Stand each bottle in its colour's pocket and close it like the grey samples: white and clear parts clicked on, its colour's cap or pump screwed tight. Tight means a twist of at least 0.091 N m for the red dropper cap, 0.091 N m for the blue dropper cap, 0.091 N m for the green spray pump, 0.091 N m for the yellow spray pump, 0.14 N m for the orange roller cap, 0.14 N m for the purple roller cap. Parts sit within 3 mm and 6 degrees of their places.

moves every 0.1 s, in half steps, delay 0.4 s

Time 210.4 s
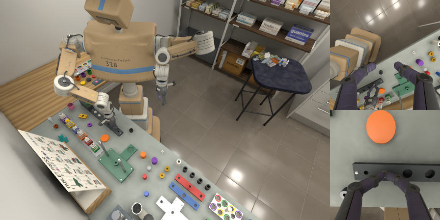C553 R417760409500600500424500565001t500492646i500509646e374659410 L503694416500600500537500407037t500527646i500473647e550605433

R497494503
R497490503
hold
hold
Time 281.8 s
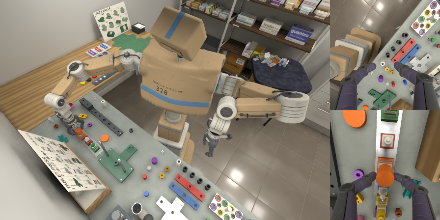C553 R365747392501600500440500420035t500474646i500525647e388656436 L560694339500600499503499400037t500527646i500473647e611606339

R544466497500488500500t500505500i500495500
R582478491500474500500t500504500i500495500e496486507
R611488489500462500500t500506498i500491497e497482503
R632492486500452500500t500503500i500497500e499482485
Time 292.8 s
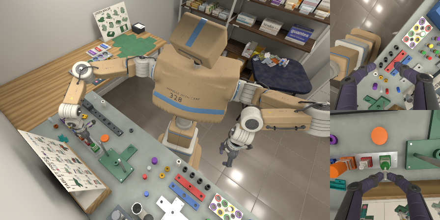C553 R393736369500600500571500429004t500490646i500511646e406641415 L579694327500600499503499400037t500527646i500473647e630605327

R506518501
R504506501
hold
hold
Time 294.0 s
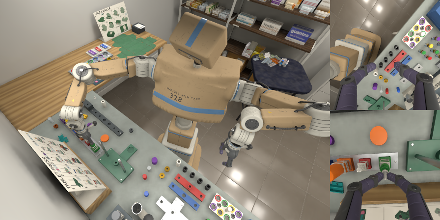C553 R393740369500600500571500429004t500490646i500511646e407642414 L579694327500600499503499400037t500527646i500473647e630605327

R503504503
R503508503
R504508501
R504506501
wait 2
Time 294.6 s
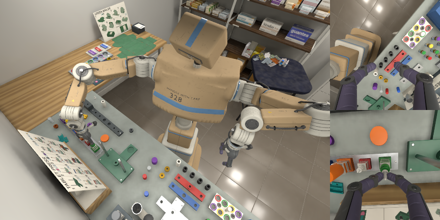C553 R393741369500600500571500429004t500490646i500511646e407642414 L579694327500600499503499400037t500527646i500473647e630605327

hold
R501502504497500497500
R499504506490500492500
R499506506490500492500
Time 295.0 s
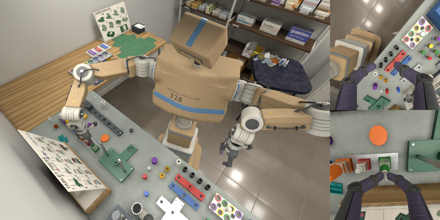C553 R393741369500600500571500429004t500490645i500511646e407642413 L579694327500600499503499400037t500527646i500473647e630605327

R501512506495500495500
hold
hold
hold
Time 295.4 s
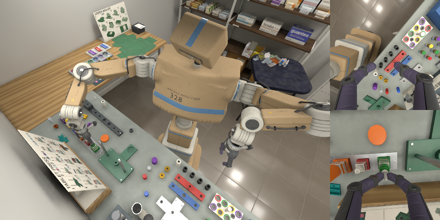C553 R393741369503600496570495429004t500490645i500511646e406643416 L579694327500600500503500400037t500527646i500473647e630605327

hold
R503510505498500500500
R503510507494500499500
R504512509492500500500
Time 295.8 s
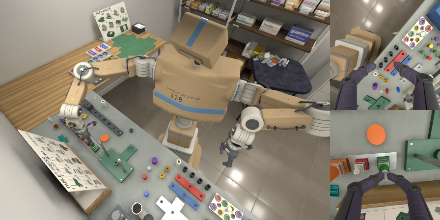C553 R393742369504600494570493429004t500491645i500511646e406643417 L579694327500600500503500400037t500527646i500473647e630605327

R505516507494500501500
R503518507
R503518505
hold
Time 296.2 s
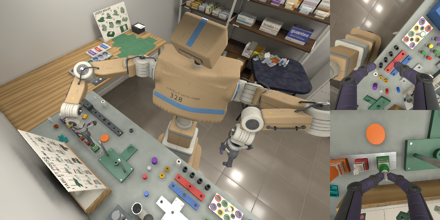C553 R393742369504600492570491429004t500491645i500511646e405643418 L579694327500600500503500400037t500527646i500473647e630605327

hold
R501514504505498495500
R500514502508498492500
R502512502508500493500
hold
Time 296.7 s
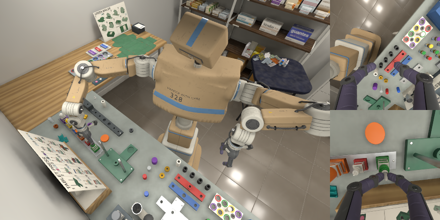C553 R393743370504599489570490429004t500491645i500511646e405644421 L579694327500600499503499400037t500527646i500473647e630605327

R503512505502500498500
hold
hold
R502504502t500503499i500493498
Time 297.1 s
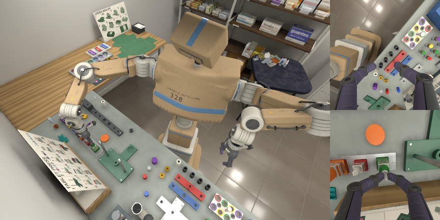C553 R393743370508599493570489429004t500491645i500511646e406644417 L579694327500600499503499400037t500527646i500473647e630605327

R502496502t500501500i500498500
Rt500499500i500501500
R503492503t500497500i500503500
R503466503t500496500i500504500
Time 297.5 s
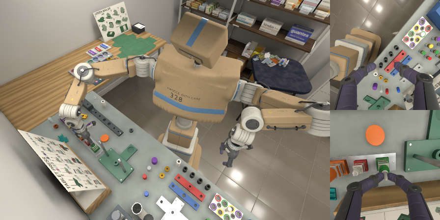C553 R393743370508599493570490429004t500491645i500511646e406644417 L579694327500600499503499400037t500527646i500473647e630605327

R506432501t500500499i500499500
R511400496t500492500i500507500
R521376490t500487501i500511500e503444507
R535368481t500486501
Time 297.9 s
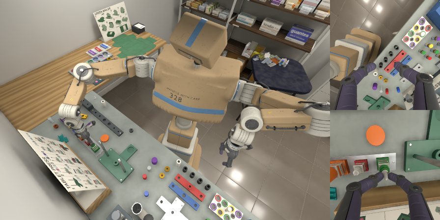C553 R392742370508599494570490429008t500489645i500514646e406644417 L579694327500600500503500400037t500527646i500473647e630605327

R549372472i500508500e512436484
R567384463e519430471
R585396457e527422463
R603424461e527438461
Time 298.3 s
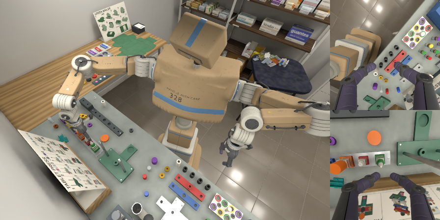C553 R395722368508599493570489429025t500479645i500521646e405636421 L579694327500600500503499400037t500527646i500473647e630605327

R620448465500498500500e525456458
R631480473500492500500e522476454
R634504478500484500500e525488444
R634522476500474500500e532494429
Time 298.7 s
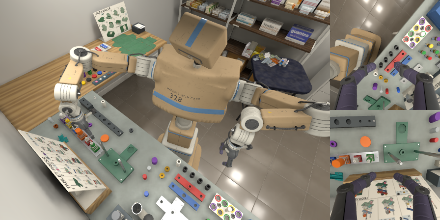C553 R409700360508599493570490429036t500473645i500526646e408623418 L579694327500600500503500400037t500527646i500473647e630605327

R629534471500466502500
R625544460499458504500
R618552448499454504500
R604558435502452502500
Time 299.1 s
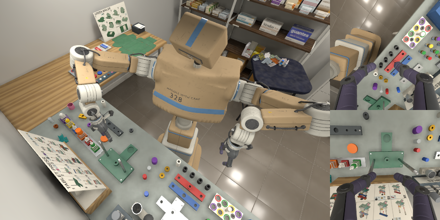C553 R437698353506600494577491437037t500473645i500526646e414615406 L579694327500600499503499400037t500527646i500473647e630605327

R593564428502452502500
R584576426499450504500
R573588428499450504500
R556602439499450504500
